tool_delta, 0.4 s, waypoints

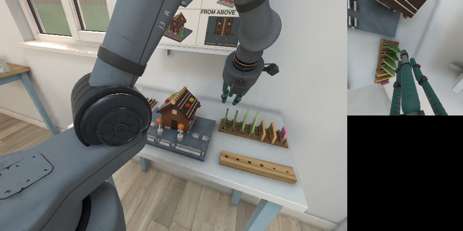R 221 283 536, 14 84 53, -67 -31 67, 30. Base. Camera 1248, 1 56 83, 100 -1 0

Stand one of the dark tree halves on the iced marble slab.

R506492535508497502500 B500500500
